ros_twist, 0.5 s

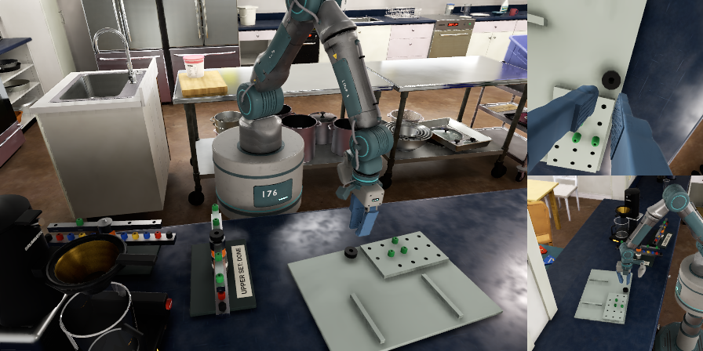R 503 107 108, -1 -1 -100, -100 10 0, 23. Base. Camera 1120 -377 720, -81 29 -52, 34 94 -1

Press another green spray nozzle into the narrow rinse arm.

twist: {linear: {x: 0.076, y: 0.200, z: -0.062}, angular: {x: 0.00, y: 0.00, z: 0.07}}
gripper: {position: 0.023}
cmd_vel: {linear: {x: 0.000, y: 0.000}, angular: {z: 0.000}}
